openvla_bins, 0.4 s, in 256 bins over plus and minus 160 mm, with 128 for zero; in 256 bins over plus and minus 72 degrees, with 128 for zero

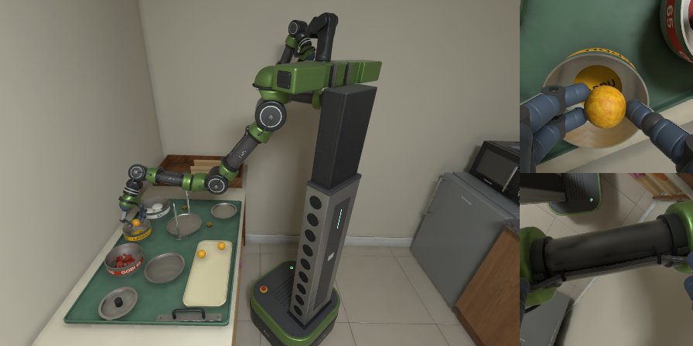R 230 -492 1306, -3 88 48, -66 -37 65, 126, tips 0 -75 146, 12 74 147, -12 74 147. L -572 224 1156, -3 88 48, -55 38 -74, 29, tips 0 24 145, 12 -22 147, -12 -23 147. Base. Camera 1697, 3 -88 -48

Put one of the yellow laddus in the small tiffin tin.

128 128 128 128 128 128 255 128 128 128 128 128 128 128 128 128 128 127 128 128 128 127 28 128 128 128 128 128 128 128 128 128 128 128 128
